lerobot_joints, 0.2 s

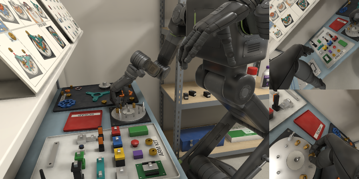R joints 13 24 -32 125 -2 -95 48, 402 -165 770, 0 0 -100, 98 -22 0, 5, tips 15 35 124, 24 54 125, 6 57 125, -10 43 56, -22 42 51. L joints 63 89 -27 144 96 -78 33, 302 263 1053, -1 0 -100, -91 41 1, 96, tips 15 12 123, 21 -106 124, 4 -106 125, -13 -107 122, -28 -104 102. Torso joints 260. Base. Camera 648 648 1185, -34 -86 -38, -92 38 -4
{"right_j1.pos": 13.1, "right_j2.pos": 23.9, "right_j3.pos": -31.7, "right_j4.pos": 125.4, "right_j5.pos": -2.1, "right_j6.pos": -94.8, "right_j7.pos": 48.4, "right_grip.pos": 5, "right_thumb_x.pos": 15.3, "right_thumb_y.pos": 35.3, "right_thumb_z.pos": 124.2, "right_index_x.pos": 24.2, "right_index_y.pos": 54.1, "right_index_z.pos": 125.2, "right_middle_x.pos": 6.1, "right_middle_y.pos": 56.9, "right_middle_z.pos": 125.5, "right_ring_x.pos": -9.9, "right_ring_y.pos": 42.9, "right_ring_z.pos": 55.7, "right_little_x.pos": -21.9, "right_little_y.pos": 41.8, "right_little_z.pos": 50.9, "left_j1.pos": 62.6, "left_j2.pos": 89.3, "left_j3.pos": -27.3, "left_j4.pos": 143.7, "left_j5.pos": 95.8, "left_j6.pos": -77.5, "left_j7.pos": 33.3, "left_grip.pos": 100, "left_thumb_x.pos": 15.0, "left_thumb_y.pos": 12.0, "left_thumb_z.pos": 123.1, "left_index_x.pos": 21.1, "left_index_y.pos": -105.7, "left_index_z.pos": 124.2, "left_middle_x.pos": 4.0, "left_middle_y.pos": -106.2, "left_middle_z.pos": 125.3, "left_ring_x.pos": -12.5, "left_ring_y.pos": -106.9, "left_ring_z.pos": 121.5, "left_little_x.pos": -28.1, "left_little_y.pos": -104.4, "left_little_z.pos": 102.2, "t1.pos": 259.6, "forward.pos": 0.0, "left.pos": 0.0, "turn_left.pos": 0.0}

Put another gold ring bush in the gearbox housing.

{"right_j1.pos": 12.7, "right_j2.pos": 23.9, "right_j3.pos": -31.8, "right_j4.pos": 124.9, "right_j5.pos": -2.4, "right_j6.pos": -94.0, "right_j7.pos": 48.6, "right_grip.pos": 0, "right_thumb_x.pos": 15.1, "right_thumb_y.pos": 42.7, "right_thumb_z.pos": 122.1, "right_index_x.pos": 23.6, "right_index_y.pos": 52.0, "right_index_z.pos": 124.4, "right_middle_x.pos": 5.6, "right_middle_y.pos": 51.1, "right_middle_z.pos": 122.6, "right_ring_x.pos": -10.0, "right_ring_y.pos": 43.2, "right_ring_z.pos": 55.4, "right_little_x.pos": -21.2, "right_little_y.pos": 40.9, "right_little_z.pos": 51.6, "left_j1.pos": 62.6, "left_j2.pos": 89.3, "left_j3.pos": -27.3, "left_j4.pos": 143.7, "left_j5.pos": 95.8, "left_j6.pos": -77.6, "left_j7.pos": 33.4, "left_grip.pos": 100, "left_thumb_x.pos": 15.0, "left_thumb_y.pos": 12.0, "left_thumb_z.pos": 123.1, "left_index_x.pos": 21.1, "left_index_y.pos": -105.7, "left_index_z.pos": 124.2, "left_middle_x.pos": 4.0, "left_middle_y.pos": -106.2, "left_middle_z.pos": 125.3, "left_ring_x.pos": -12.6, "left_ring_y.pos": -106.9, "left_ring_z.pos": 121.5, "left_little_x.pos": -28.2, "left_little_y.pos": -104.4, "left_little_z.pos": 102.2, "t1.pos": 259.6, "forward.pos": 0.0, "left.pos": -0.1, "turn_left.pos": 0.0}
